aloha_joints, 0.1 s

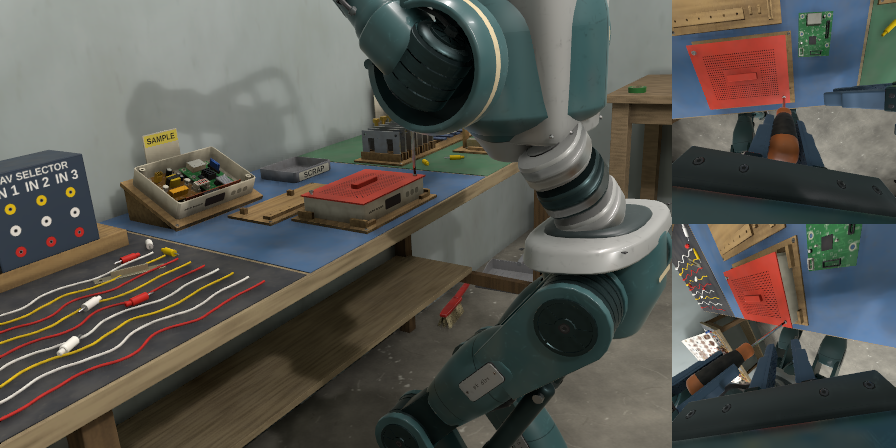R joints 89 80 -88 124 -51 71 -147, 318 -200 147, -17 66 -73, 0 -74 -67, 21. L joints 130 -6 -103 96 -50 72 73, 299 -113 202, 0 0 -100, -31 -95 0, 29. Torso joints 290. Base. Camera -394 969 376, 61 -73 -31, -78 -62 -8
[2.264, -0.106, -1.800, 1.674, -0.876, 1.261, 1.267, 0.26, 1.553, 1.399, -1.543, 2.162, -0.887, 1.236, -2.559, 0.19, 0.290, 0.000, 0.000, 0.000]

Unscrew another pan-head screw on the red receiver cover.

[2.360, -0.139, -1.888, 1.677, -0.759, 1.182, 1.708, 0.00, 1.551, 1.400, -1.544, 2.162, -0.888, 1.235, -2.561, 0.19, 0.291, 0.000, 0.000, 0.000]
